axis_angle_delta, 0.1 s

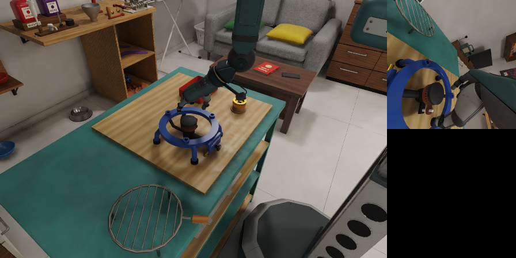R 475 296 137, 36 -15 -92, 46 89 3, 48, tips 15 3 124, 15 90 125, 6 43 74. Camera 9 757 605, 54 -54 -65, -70 -71 2

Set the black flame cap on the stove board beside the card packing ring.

position: -0.3 1.0 -0.1; rotation: 0.00 0.00 1.00 1.0; thumb: 0.0 0.0 0.0; index: 0.0 0.0 0.0; middle: 0.0 0.0 0.0
